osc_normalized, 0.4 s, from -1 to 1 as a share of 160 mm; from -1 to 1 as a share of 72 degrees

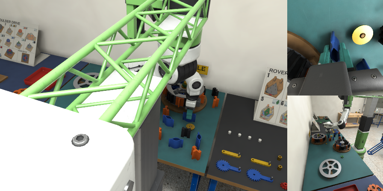R 638 -16 42, 0 0 -100, -99 -12 0, 22. Base. Camera -443 -203 984, 73 31 -60, 39 -92 0

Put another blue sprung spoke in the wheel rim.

[-0.004, 0.010, 0.155, 0.000, 0.000, 0.000, 0.77, 0.000, 0.000, 0.000]
